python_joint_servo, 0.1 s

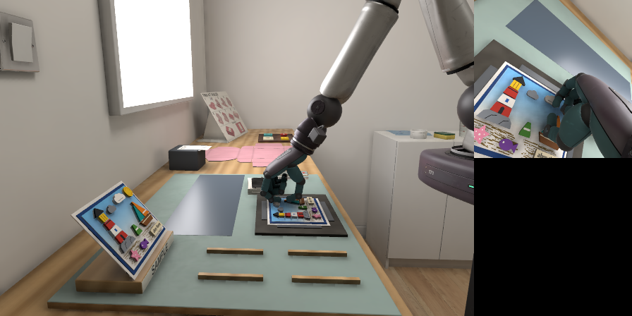R joints 22 30 4 122 33 -3 -34, 470 -117 844, -12 4 -99, 95 -30 -12, 3, tips 17 33 106, 19 59 105, 7 43 74, -10 41 66, -21 39 59. Torso joints 655. Base. Camera 703 597 1123, -16 -96 -22, -99 17 -2
arm.servo_j([0.376, 0.527, 0.068, 2.132, 0.574, -0.046, -0.599])
arm.gripper.move(0.003)
arm.move_thumb(0.017, 0.033, 0.106)
arm.move_index(0.019, 0.059, 0.105)
arm.move_middle(0.007, 0.043, 0.074)
arm.move_ring(-0.010, 0.041, 0.066)
arm.move_little(-0.021, 0.039, 0.059)
torso.move(0.655)
base.move(0.000, 0.000, 0.000)

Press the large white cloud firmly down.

arm.servo_j([0.379, 0.535, 0.073, 2.134, 0.572, -0.050, -0.600])
arm.gripper.move(0.005)
arm.move_index(0.018, 0.064, 0.110)
